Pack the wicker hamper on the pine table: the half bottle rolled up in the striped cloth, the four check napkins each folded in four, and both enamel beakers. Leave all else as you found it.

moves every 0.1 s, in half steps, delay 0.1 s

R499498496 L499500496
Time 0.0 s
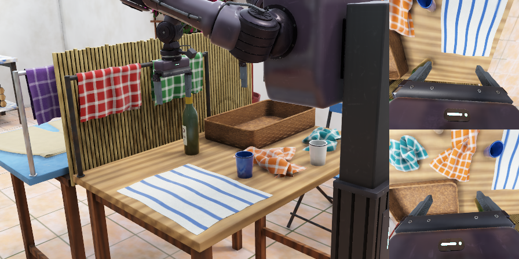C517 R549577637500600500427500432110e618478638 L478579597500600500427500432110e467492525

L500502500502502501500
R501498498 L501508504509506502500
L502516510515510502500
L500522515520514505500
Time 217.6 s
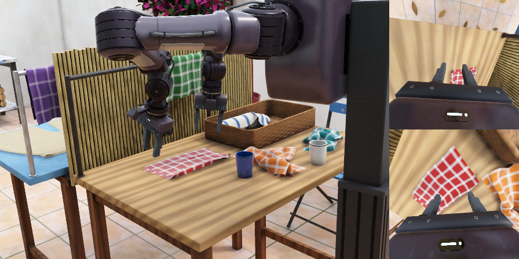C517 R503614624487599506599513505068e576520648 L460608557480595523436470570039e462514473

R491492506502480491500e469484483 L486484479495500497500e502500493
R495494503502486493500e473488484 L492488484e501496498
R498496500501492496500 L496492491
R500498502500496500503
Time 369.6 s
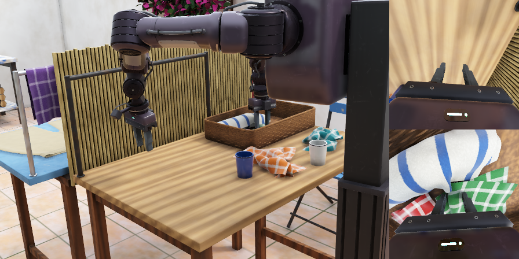C517 R563638702500600500591500542032e606527654 L452616591504599516433491573042e462517512

R494496493500500500490
R494496493500500500490
R494498493500500500490
R494498493
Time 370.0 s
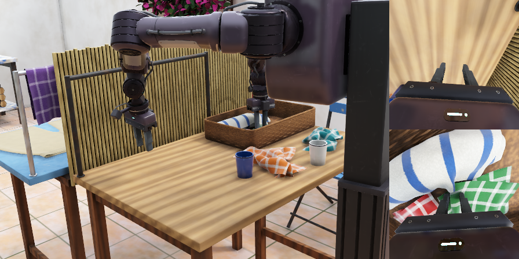C517 R562638701500600500591500542030e605527654 L452616591504599516433491573042e462517512

R494498493500500500490
R494496493500500500492
R497496495500500500492
R500498498502500500484
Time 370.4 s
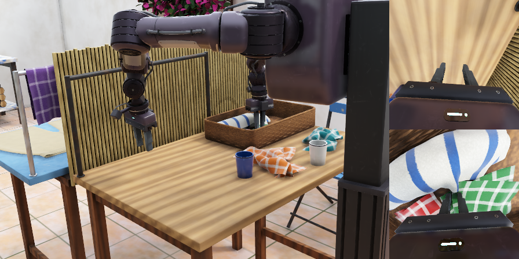C517 R561638700500600500591500542016e604527654 L452616591504599516433491573042e462517512

R501498498
hold
hold
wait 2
R501498496500496500500
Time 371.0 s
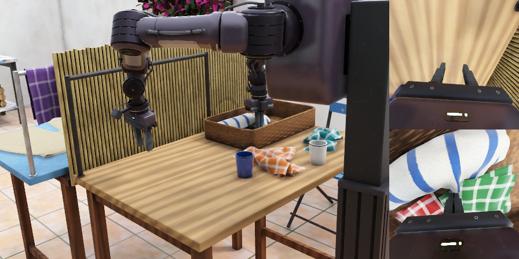C517 R560638701500600500591499542002e604527654 L452616591504599516433491573042e462517512

R500496494500494500500
R498494490500490500500
R497492488500488500500
R497492486500486500500
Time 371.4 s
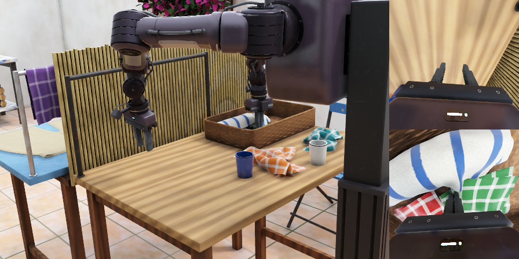C517 R560637700500600500588500547002e604526654 L452616591504599516433491573042e462517512

R497492486498486500500
R497494486498486500500
R497496486500486502500
R495498487500486502500
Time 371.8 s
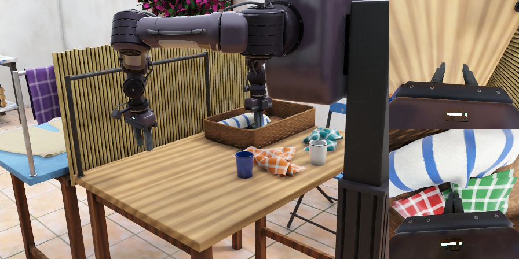C517 R559637697500600499583500556002e605525654 L452616591504599516433491573042e462517512

R495498487500486500500
R494500485500486500500
R494500485500486500500
R495500489500490500500
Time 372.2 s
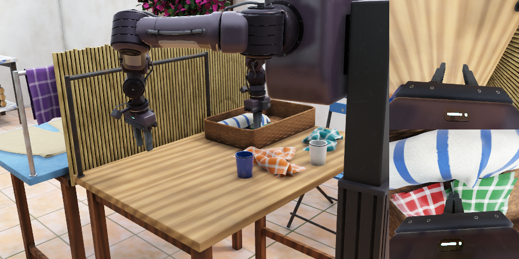C517 R558637695500600499576501565002e605524654 L452616591504599516433491573042e462517512

R496498493500494500500
R500498494
R501498496502498500500
hold
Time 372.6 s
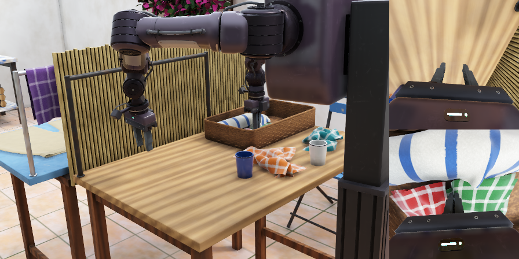C517 R557637694500600499573501568002e605524654 L452616591504599516433491573042e462517512

R501498496500500500500
hold
hold
R501496498500500500510
R501496498500500500504
R501496498500500500507
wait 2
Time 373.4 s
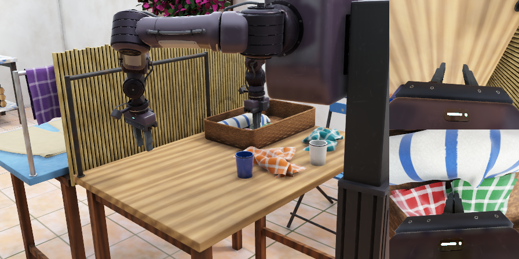C517 R557637694500600499573500568002e605524654 L452616591504599516433491573042e462517512

hold
hold
hold
R501496496500500500506
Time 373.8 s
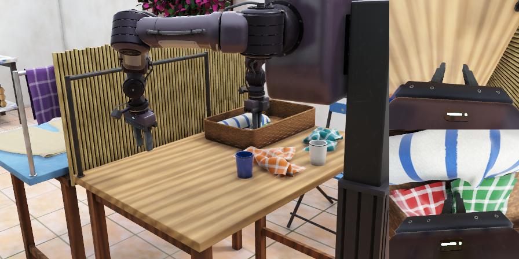C517 R557637694500600499573501568008e605524654 L452616591504599516433491573042e462517512

R501494498
R501492498502500500505
R501490498
R501484498500500500500
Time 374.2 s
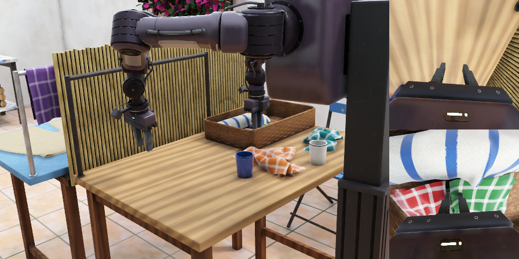C517 R557636694500600500573500568019e605524654 L452616591504599516433491573042e462517512

R501476498
R503470497500500500503
R503468495
R501466496500502500500
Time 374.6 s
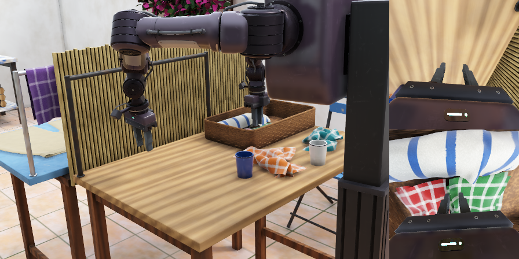C517 R558631694500600500573500568022e607522654 L452616591504599516433491573042e462517512

R502468493500506500500
R502468493500508500503
R504468491500510500500
R502468491500512500500
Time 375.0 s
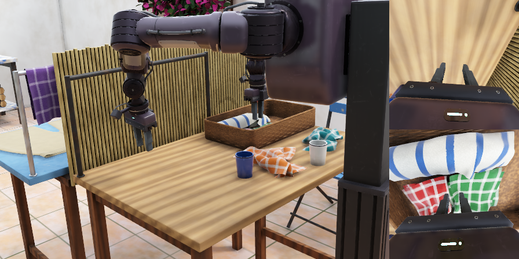C517 R558624693500600500576500565025e611519654 L452616591504599516433491573042e462517512

R504468491500512500500
R502470493500510500500
R502478493500508500500
R500484494
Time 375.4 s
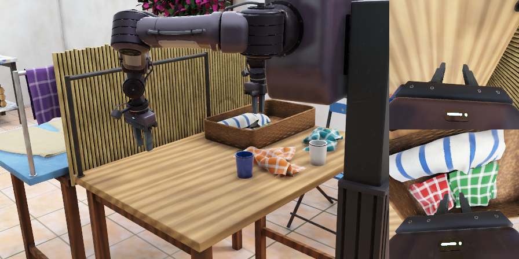C517 R558618692500600500581501558025e614516654 L452616591504599516433491573042e462517512

hold
hold
R502496493500508500503 L509498502
R505494488501514498500 L520498505
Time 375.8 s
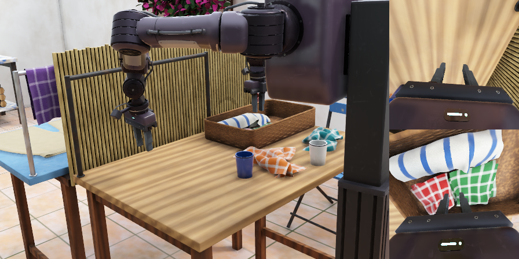C517 R558617691500600500582500557025e615516654 L452616591504599516432491573042e462517512

R508492482503522497500 L534496510
R508490475504530499505 L543496516501500498500
R509490473502534500500 L546496519
R509490473501534498500 L546496519
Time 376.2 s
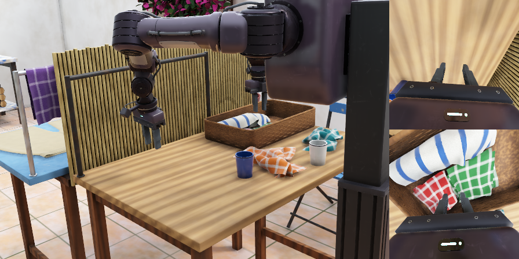C517 R560615688501600502592498539030e618516653 L460616594505599516432491573042e463517514

R509490473503534497500e506494499 L549496520500500498500
R509490473503534497500 L549496520
R508488473503534497500 L548496517e511496528
R509488473503534497503 L548494517501500498500
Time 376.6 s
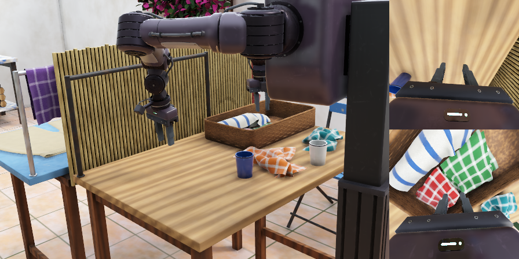C517 R562614682503600503599496514030e622515653 L470615600506599516432492573042e464518518

R509488473502534500500 L546494519
R509488473501534498505 L548496519
R509490473503534497500 L549496520
R507490471503534497500 L547496521500500498500
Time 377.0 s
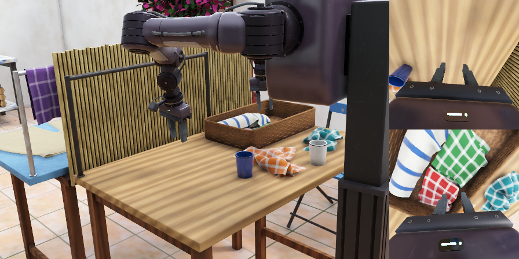C517 R564611677506600504599495487035e624516652 L481614604507598517432492573042e466518523

R509490473501534498500 L548496519
R509490473501534498500 L548494519501500498500
R509490473503532497500 L546494519
R509488471503532497504 L546496519
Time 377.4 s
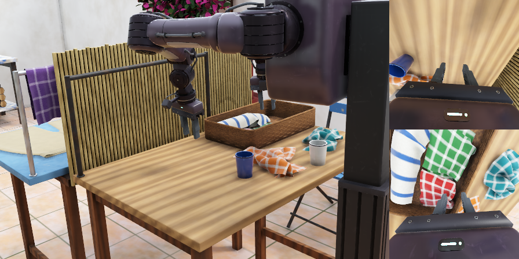C517 R565610671509600504592493461035e626516652 L492613609508598517432493573042e469519529

R509490471503534497500 L548496519500500498500
R509490473503534497505e496494501 L548494519
R509490473502534500500e496488499 L548496519501500498500
R509490471502534500506e500490500 L546498517
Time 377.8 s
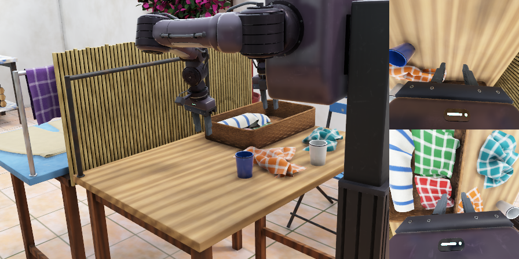C517 R567607665511599504579493439037e627516651 L502612614509598516432494573042e473520535

R509494471503534497500e496494501 L546498517
R511500472501534498500 L542500518500500498500
R513508470502534500500 L538508513
R513518470502534501500 L535512509
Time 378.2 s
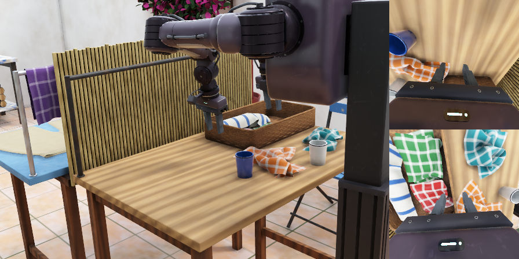C517 R570607660513599502560494420041e628514651 L512613619511598516432496573042e478521541

R515526469502534501500 L534518506500500498500
R514528467502534501500 L530522505e522508523
R514530467502534501500 L528522505500500498500e522512521
R514530467503534503500 L529522507e524518523
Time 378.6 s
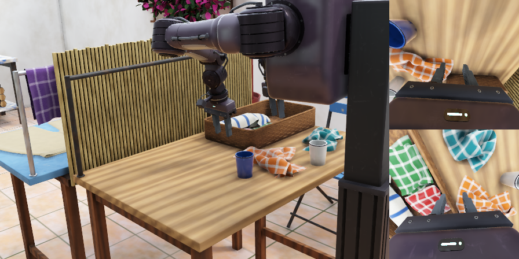C517 R573613653513599501536496407041e631516650 L519618621512598516432497573042e482524546

R517530469501534504500 L531524507500500498500
R515530469500534502500 L530522505
R515532469502534501500 L530522505498500499500
R514530467503532503500 L526522506
